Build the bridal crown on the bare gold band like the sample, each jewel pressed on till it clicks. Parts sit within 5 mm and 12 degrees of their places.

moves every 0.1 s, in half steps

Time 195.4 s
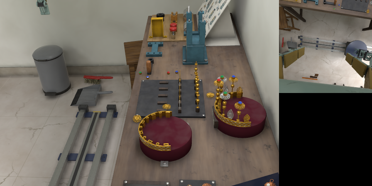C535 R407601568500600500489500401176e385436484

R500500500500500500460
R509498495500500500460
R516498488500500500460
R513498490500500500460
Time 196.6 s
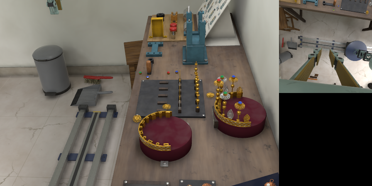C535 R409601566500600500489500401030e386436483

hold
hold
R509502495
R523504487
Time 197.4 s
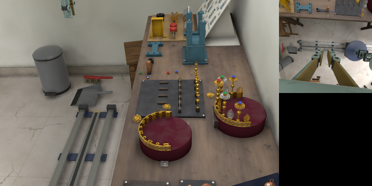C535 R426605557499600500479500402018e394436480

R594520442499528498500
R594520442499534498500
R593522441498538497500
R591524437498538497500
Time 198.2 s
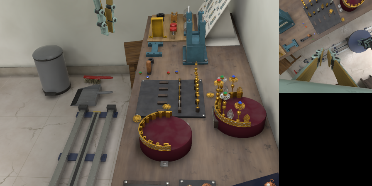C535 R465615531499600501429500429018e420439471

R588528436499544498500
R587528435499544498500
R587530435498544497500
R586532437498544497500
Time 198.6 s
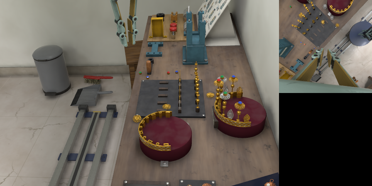C535 R484621517499600501410499456018e433443465

R585534438498542497500
R584536437498542497500
R584538437498540497500
R583542439498536497500
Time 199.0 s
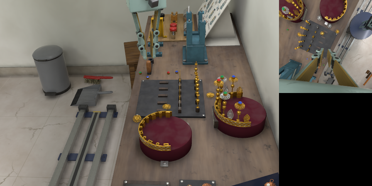C535 R502629503499600501401499485018e447448460

R580548439498534497500
R579552441498530497500
R574558444498526497500
R565564452498522497500
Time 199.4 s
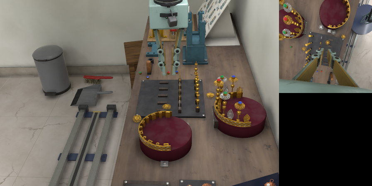C535 R518641491498600500400498507018e462458455

R548564464498514497500
R532558475
R518546487
R507532496500500496500
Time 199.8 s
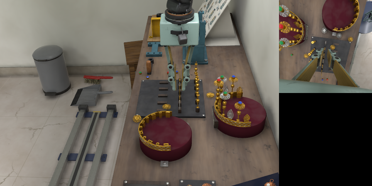C535 R525652486498600500401498511018e471467454

R500516500
R500506500
hold
hold
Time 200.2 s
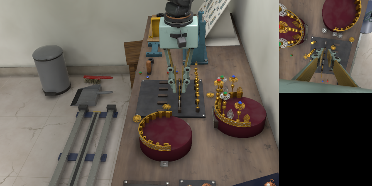C535 R525653486500600500401500511018e472468454

R500502500
R500514500
R502530499
R504544500
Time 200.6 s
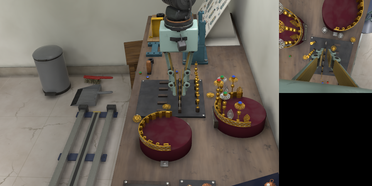C535 R525658486500600500401500511018e473471455

R503548501
R500538500
R499524498501500497482
R499510498
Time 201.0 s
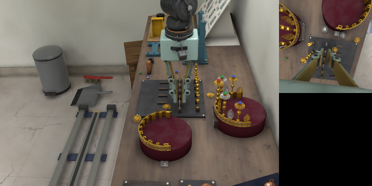C535 R525665486500600500401500511014e476476457

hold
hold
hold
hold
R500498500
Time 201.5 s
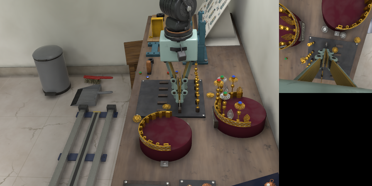C535 R525665486501600500401501511001e476476457

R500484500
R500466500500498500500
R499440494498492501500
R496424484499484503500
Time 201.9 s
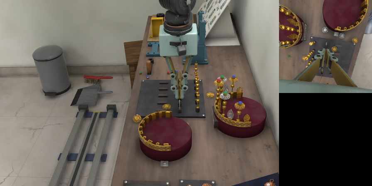C535 R525658486501600500400501509004e473471455

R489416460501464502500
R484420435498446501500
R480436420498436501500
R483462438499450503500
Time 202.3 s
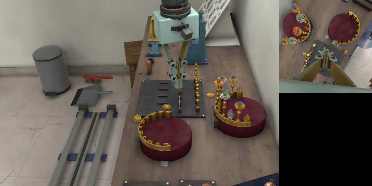C535 R522641474502600501404502473000e466456444

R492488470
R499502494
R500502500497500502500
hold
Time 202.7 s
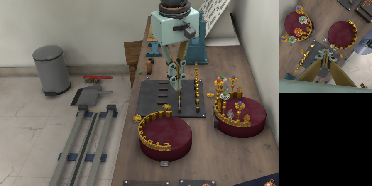C535 R521640470500600501407501464000e466454441

hold
R503498510500502500518
R507498524500508500500
R512516546500526500500
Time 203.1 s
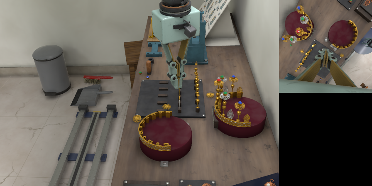C535 R522639472500600500406500466003e466455442

R517540562500542500500
R516560560500550500500
R510562547500548500500
R508556530502536499500
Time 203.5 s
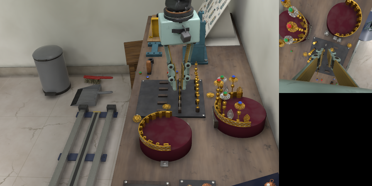C535 R524650484499600499400499499018e471466452

R505548518503524498500
R501532506503512498500
R501520502
R500510500
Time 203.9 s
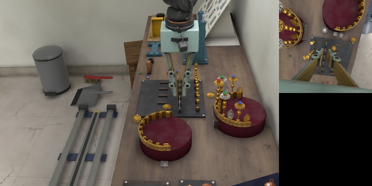C535 R525658486499600500401499511018e474472455

hold
hold
R500516500
R500534500499500498500
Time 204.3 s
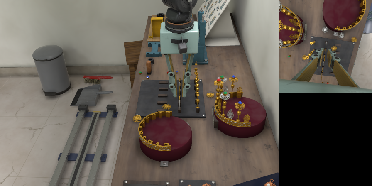C535 R525659486500600500401500511018e474473456

R500538500
R500526500500500500482
hold
R500504500
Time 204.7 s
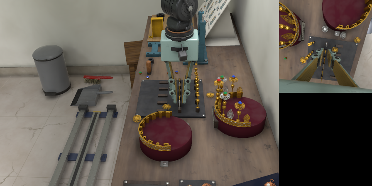C535 R525665486499600500401500511018e477477457

hold
hold
hold
R500498500
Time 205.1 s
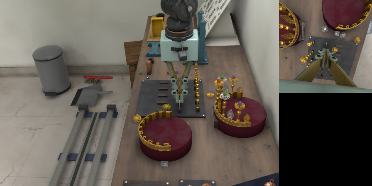C535 R525665486500600500401500511001e477477457

R500486500
R499466498
R498440492500494500500
R497422483500484500500
